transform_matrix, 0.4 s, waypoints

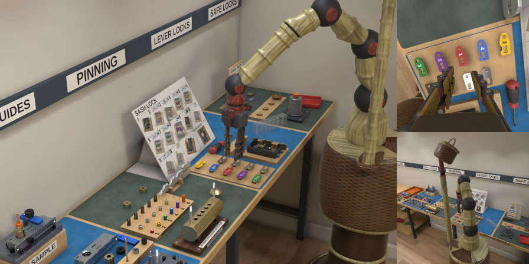R 447 382 83, 1 0 -100, 98 -21 1, 38. Base. Camera -405 2231 1137, 43 -79 -43, -88 -48 0
matrix: 0.206 0.979 0.014 0.447 0.979 -0.206 -0.003 0.382 0.000 0.014 -1.000 0.083; gripper: 0.038
base: 0.000 0.000 0.000

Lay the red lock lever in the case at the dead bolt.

matrix: 0.002 1.000 0.000 0.453 1.000 -0.002 0.005 0.408 0.005 0.000 -1.000 0.063
